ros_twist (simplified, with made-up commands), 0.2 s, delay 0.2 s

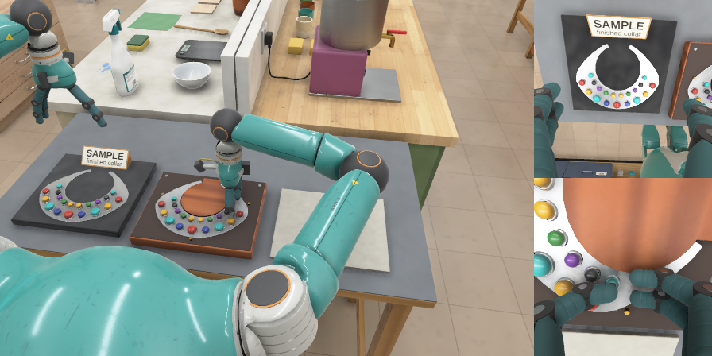R 472 -76 37, 0 0 -100, 99 13 0, 11, tips 0 -14 125, 12 14 131, -12 14 130. L 498 304 232, 0 0 -100, 0 -100 0, 126, tips 0 75 145, 12 -74 147, -12 -74 147. Base. Camera -206 -265 757, 73 11 -67, 15 -99 0

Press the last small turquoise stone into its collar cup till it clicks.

right_twist: {linear: {x: 0.001, y: -0.002, z: 0.051}, angular: {x: 0.00, y: 0.00, z: 0.00}}
right_gripper: {position: 0.035}
right_thumb: {thumb_x: 0.000, thumb_y: -0.083, thumb_z: 0.009}
right_index: {index_x: 0.000, index_y: 0.072, index_z: 0.001}
right_middle: {middle_x: 0.000, middle_y: 0.069, middle_z: 0.005}
left_twist: {linear: {x: 0.000, y: 0.000, z: 0.000}, angular: {x: 0.00, y: 0.00, z: 0.00}}
left_gripper: {position: 0.126}
left_thumb: {thumb_x: 0.000, thumb_y: 0.000, thumb_z: 0.000}
left_index: {index_x: 0.000, index_y: 0.000, index_z: 0.000}
left_middle: {middle_x: 0.000, middle_y: 0.000, middle_z: 0.000}
cmd_vel: {linear: {x: 0.000, y: 0.000}, angular: {z: 0.00}}
